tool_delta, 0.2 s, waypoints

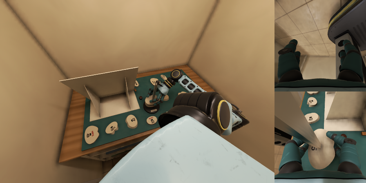R 96 519 360, -68 66 -33, -34 12 93, 31, tips 19 -24 130, 19 23 130, -19 40 131, -19 -40 131. L -110 974 -374, 38 90 -20, 8 19 98, 112, tips 19 66 131, 19 -66 131, -19 -66 131, -19 66 131. Base. Head -46 50. Camera 1478, 0 77 64, 100 0 0

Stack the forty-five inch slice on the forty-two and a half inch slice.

R487502511500499500509t500494501i500507501m500495500r500505500 L500500500500500500500 B500500500
